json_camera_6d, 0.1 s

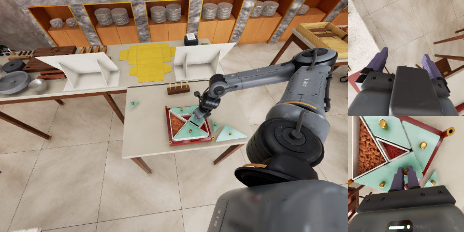R 143 6 791, -12 37 92, 80 -52 31, 15. L -647 232 431, -44 25 86, 48 -75 46, 94. Base. Head -61 58. Camera 773, 0 -52 -85
{"right": {"position": [0.143, 0.006, 0.791], "rotation": [-0.592, -0.770, 0.237, 0.797, -0.516, 0.314], "gripper": 0.015}, "left": {"position": [-0.647, 0.232, 0.431], "rotation": [-0.759, -0.617, -0.208, 0.482, -0.747, 0.457], "gripper": 0.094}, "base": [0.000, 0.000, 0.000], "head": [-1.067, 1.019]}

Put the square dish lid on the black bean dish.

{"right": {"position": [0.143, 0.007, 0.793], "rotation": [-0.591, -0.771, 0.237, 0.797, -0.515, 0.314], "gripper": 0.001}, "left": {"position": [-0.647, 0.232, 0.431], "rotation": [-0.759, -0.617, -0.208, 0.483, -0.747, 0.457], "gripper": 0.094}, "base": [0.000, 0.000, 0.000], "head": [-1.067, 1.019]}
